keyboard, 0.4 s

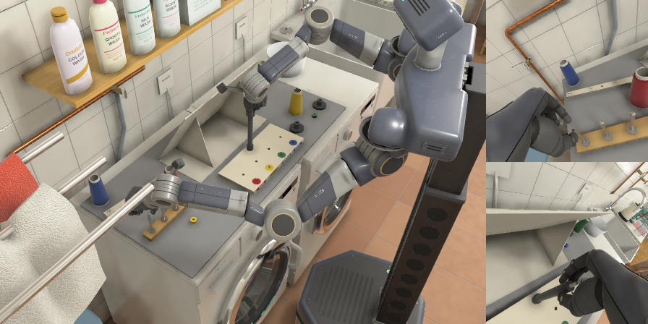R 26 1046 1300, -1 100 -1, 6 1 100, 10, tips 14 35 124, 23 60 125, 6 60 125, -10 43 56, -22 42 51. L -279 1097 930, 4 98 21, 91 5 -42, 8, tips 15 -30 124, 15 -63 126, 6 -44 74, -10 -41 66, -21 -39 60. Base. Camera 1229, 0 70 72, 100 0 0

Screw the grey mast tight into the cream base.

R> r1 e1 x10 L> x1
